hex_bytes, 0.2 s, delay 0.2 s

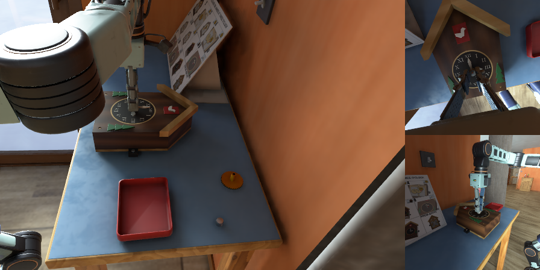R -128 441 608, 0 100 -1, 15 -1 -99, 17. Camera 540, 9 66 75, 99 -13 0

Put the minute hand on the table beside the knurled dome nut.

82883E7008007E6839FFF
